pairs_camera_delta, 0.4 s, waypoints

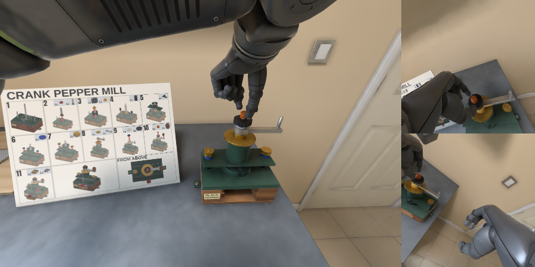R 319 -46 189, 0 85 52, -1 -52 85, 36, tips 15 21 124, 23 72 125, 6 72 126, -10 40 66, -21 39 60. L 91 -54 309, 19 74 64, 29 58 -76, 13, tips 15 -27 124, 16 -66 125, 6 -44 74, -10 -41 66, -22 -39 60. Base. Head 0 17. Camera 363, 0 -85 -52

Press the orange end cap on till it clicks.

R: position x=+0 y=+0 z=+0 grip=-1 thumb thumb_x=+0 thumb_y=+0 thumb_z=+0 ring ring_x=+0 ring_y=+0 ring_z=-1 little little_x=+1 little_y=+0 little_z=+0 | L: position x=+0 y=+8 z=+5 grip=+2 thumb thumb_x=+0 thumb_y=+0 thumb_z=+0 index index_x=+0 index_y=-2 index_z=+1 middle middle_x=+0 middle_y=+0 middle_z=+0 ring ring_x=+0 ring_y=+0 ring_z=-1 little little_x=+0 little_y=+0 little_z=-1 | base forward=+0 left=+0 turn_left=+0.0 | head pan=+0.1 tilt=+0.2
